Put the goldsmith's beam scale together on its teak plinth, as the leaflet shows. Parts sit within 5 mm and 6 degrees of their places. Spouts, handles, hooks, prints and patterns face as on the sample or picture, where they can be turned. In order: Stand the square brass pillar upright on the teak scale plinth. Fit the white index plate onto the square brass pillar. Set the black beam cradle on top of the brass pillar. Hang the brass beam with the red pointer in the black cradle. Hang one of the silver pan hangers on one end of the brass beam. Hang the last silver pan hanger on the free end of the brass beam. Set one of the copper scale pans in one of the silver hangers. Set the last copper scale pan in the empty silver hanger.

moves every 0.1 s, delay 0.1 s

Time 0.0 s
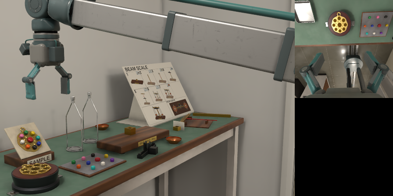C509 R436536475500600500559500581096e458484465

hold
B504500500
B515500500
B531500500
B546500500
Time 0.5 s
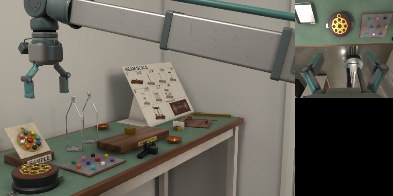C509 R432536478500600500559500581096e454484468

B556500500
B561500500
B561500500
B557499500
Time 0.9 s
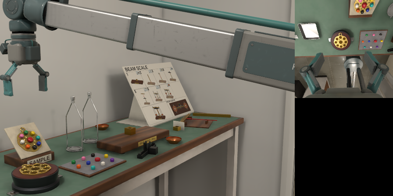C509 R412536492500600500559500581096e434484482

B549499500
B537500500
B522501500
hold
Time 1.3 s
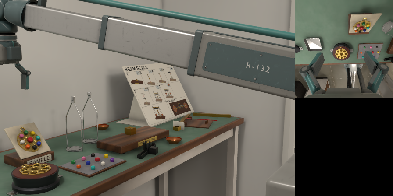C509 R398537502500600500559500581096e421484492

hold
hold
hold
hold
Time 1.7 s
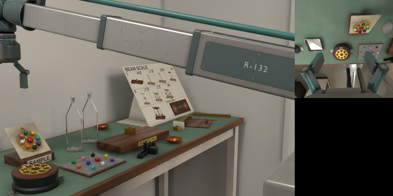C509 R399536502500600500559500581096e421484492

hold
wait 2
R505501504500500500460
R511502510499500501460
R523505521498499502460
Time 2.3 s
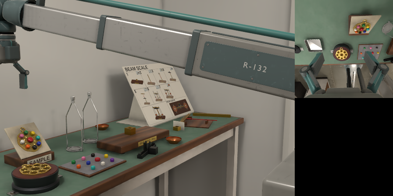C509 R399536503500600500559500581093e422485493

R534508531497499504460
R544510539497498505470
R550511544497498506500
R553512546498498506500
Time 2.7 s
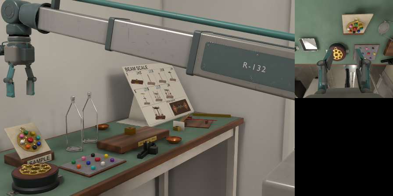C509 R410539512496600497558505581046e436487504

R554512548498499506500
R554512548498499506500
R554512548498499506500
R554512548499499507500
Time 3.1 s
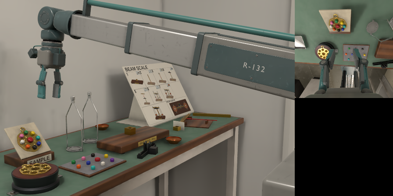C509 R427543527489599494556511582046e456491518

R554512548499499507500
R555512548499499507500
R554512548500499507500
R554512548500499507500
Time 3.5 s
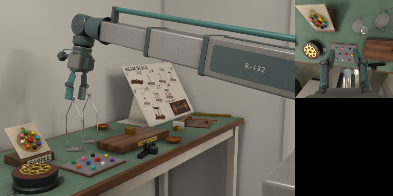C509 R444547543481598492554517583046e475495532

R554512547501500507500
R554512548501500507500
R554512548501500507500
R554512548502500507500
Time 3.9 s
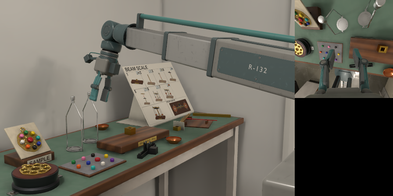C509 R462550558473596493552521583046e495500545

R554512548502501507500
R554512548503501507500
R554512548503501507500
R554512548503501507500
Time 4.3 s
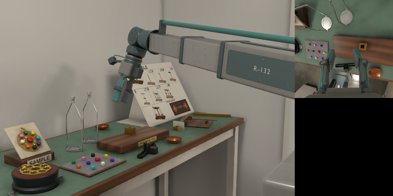C509 R479554574466594495551523583046e514504557

R554511549503501507500
R554511549504502507500
R554512549504502506500
R554512548505502506500
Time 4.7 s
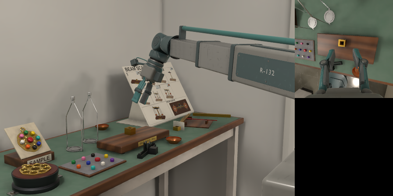C509 R496558590458591499550524583046e532509569

R554512548505502506500
R554512548506502506500
R554512548506502506500
R554512549506503506500
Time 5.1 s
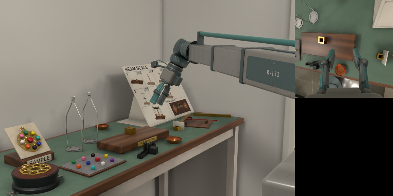C509 R511561603453588503550524583046e546513577

R554511549506503505500
R555511549506504505500
R555512548507504505500
R555512548507504505500
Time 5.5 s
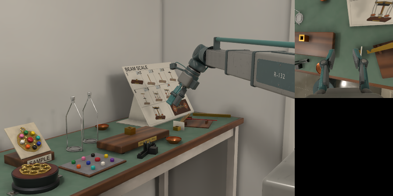C509 R531565621447584511551521583046e567519591

R554512549507504504500
R554511549508504504500
R554512549508504504500
R555512549508505504500
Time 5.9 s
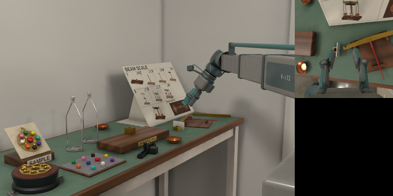C509 R548569636443580520554517583046e584525601

R555512549508505503500
R554512549508505503500
R554512549508505502500
R555512549508506502500
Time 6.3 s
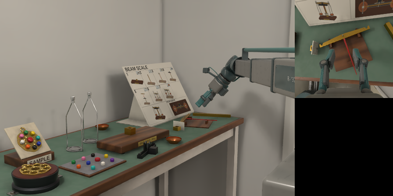C509 R565573652441575530557512581046e600530611

R555512549509506501500
R555511548509506501500
R554512548509506501500
R550513547508506501500
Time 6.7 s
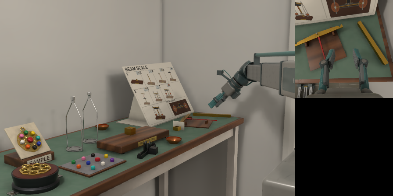C509 R583577668442571541562506578046e615536621

R543515545507506501500
R525515535505504500500
R510514524
R499510512
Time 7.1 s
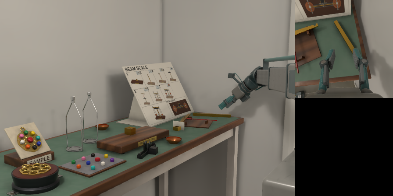C509 R595581681444567549566501575046e624542630

hold
hold
hold
R500500500
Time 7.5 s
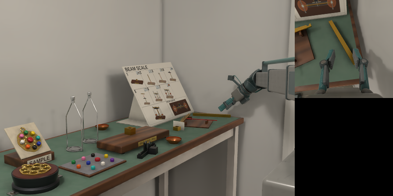C509 R595583683444567549566500575046e623543631

hold
R499502502
R496507504501501500500
R491513508
R485520512
R484522514500501500500
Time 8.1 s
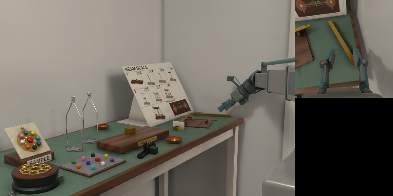C509 R593586685445567550567500574046e621546632

R486519513
R490512509
R494506504
hold
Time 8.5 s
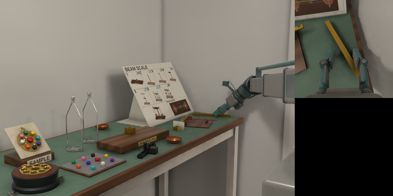C509 R589591689445567550568500574046e618550635

hold
hold
R500500500500500500460
R500500500500500500460
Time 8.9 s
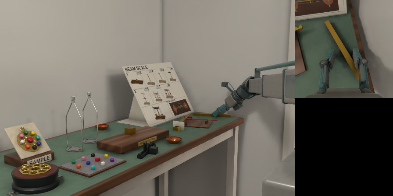C509 R588592689445567550568500574045e617551635

R500500500500500500460
R500501500500500500462
hold
hold
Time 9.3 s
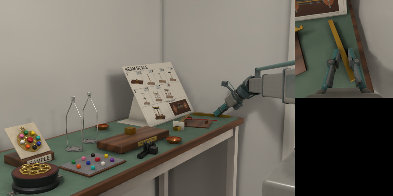C509 R588591689445567550567499574017e617550636

hold
hold
R500502500
R500496500
R499489499
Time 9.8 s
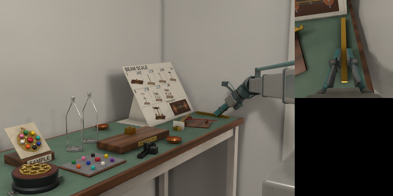C509 R588591689445567551567500574014e617550635

R494476494500498497500
R486465486501496494500
R475465474501492489500
R466472464502489485500
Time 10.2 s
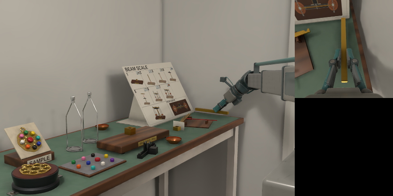C509 R585583685447570549565496576014e613541633

R459478458502486482500
R456482455502485480500
R456483454502485480500
R456483454502485480500
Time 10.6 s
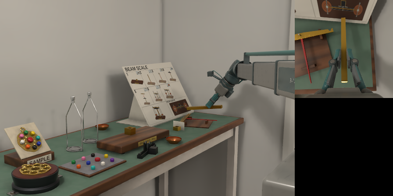C509 R572576672456579543550482585014e597531622

R456483454501485480500
R456484454501485480500
R456483455501485480500
R455483454502485481500
